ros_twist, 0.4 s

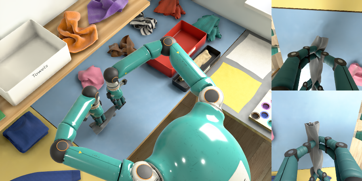R 494 -36 115, -4 0 -100, -100 0 4, 4, tips 0 -11 143, 12 10 145, -12 11 145. L 498 97 115, -3 0 -100, 100 0 -3, 0, tips 0 6 143, 12 -7 146, -12 -7 146. Base. Camera -251 590 1614, 40 -41 -82, -75 -65 -4

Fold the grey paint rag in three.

right_twist: {linear: {x: 0.018, y: 0.000, z: -0.001}, angular: {x: 0.00, y: 0.00, z: 0.00}}
right_gripper: {position: 0.000}
right_thumb: {thumb_x: 0.000, thumb_y: 0.000, thumb_z: 0.000}
right_index: {index_x: 0.000, index_y: 0.000, index_z: 0.000}
right_middle: {middle_x: 0.000, middle_y: 0.000, middle_z: 0.000}
left_twist: {linear: {x: 0.018, y: -0.003, z: -0.002}, angular: {x: 0.00, y: 0.00, z: 0.00}}
left_gripper: {position: 0.000}
left_thumb: {thumb_x: 0.000, thumb_y: 0.000, thumb_z: 0.000}
left_index: {index_x: 0.000, index_y: 0.000, index_z: 0.000}
left_middle: {middle_x: 0.000, middle_y: 0.000, middle_z: 0.000}
cmd_vel: {linear: {x: 0.000, y: 0.000}, angular: {z: 0.000}}
